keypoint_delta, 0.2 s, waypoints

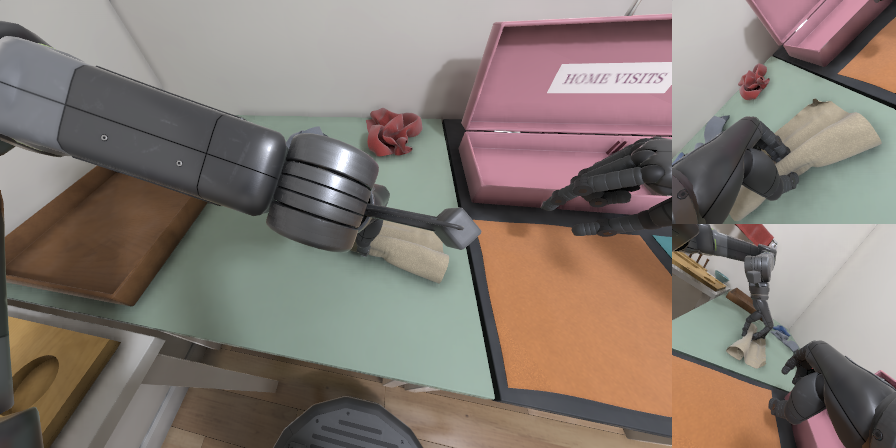R 286 244 186, -45 87 21, -78 -50 38, 25, tips 15 19 124, 15 75 125, 6 43 74, -10 40 66, -22 39 59. L 33 314 214, 0 100 0, -35 0 -94, 11, tips 15 -21 124, 21 -47 124, 4 -47 125, -12 -47 122, -28 -90 109. Base. Head 12 32. Camera 1116, -6 79 61, 100 7 0

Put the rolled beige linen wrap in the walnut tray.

R500500500496497502503502498t500500500i500500500m500500499r500500500l500499500 L499485501507501515498500494t500490499i499503499m500502499r500500500l500500500 B500500500
